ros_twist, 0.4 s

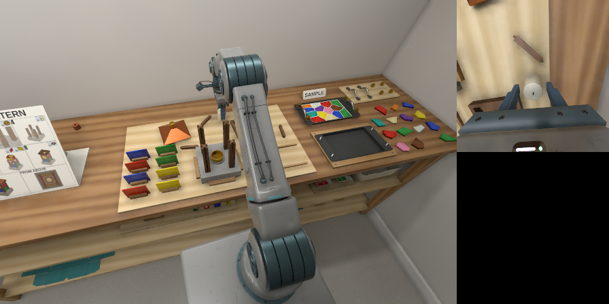R 709 -52 53, 0 0 -100, 100 -6 0, 56. Camera -4 128 682, 59 -18 -78, -29 -96 0

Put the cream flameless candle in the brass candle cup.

twist: {linear: {x: 0.000, y: 0.000, z: -0.001}, angular: {x: 0.00, y: 0.00, z: 0.00}}
gripper: {position: 0.026}
